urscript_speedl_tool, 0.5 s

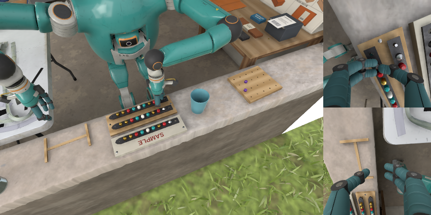R -462 556 380, 1 100 1, -35 -1 94, 33, tips 0 -25 145, 12 24 146, -12 24 147. L -45 649 490, 0 100 1, -7 1 -100, 1, tips 0 11 129, 12 -7 130, -12 -7 130. Base. Camera 679, -4 82 57, 100 5 0

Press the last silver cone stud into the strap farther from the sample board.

speedl(in_tool([0.000, 0.000, 0.000, 0.00, 0.00, 0.00]), a=5) # right
rq_move(189) # right
set_thumb([0.000, 0.000, 0.000]) # right
set_index([0.000, 0.000, 0.000]) # right
set_middle([0.000, 0.000, 0.000]) # right
speedl(in_tool([-0.001, -0.001, 0.015, 0.00, 0.00, 0.00]), a=5) # left
rq_move(255) # left
set_thumb([0.000, 0.000, 0.000]) # left
set_index([0.000, 0.000, 0.000]) # left
set_middle([0.000, 0.000, 0.000]) # left
set_base([0.000, 0.000, 0.000])
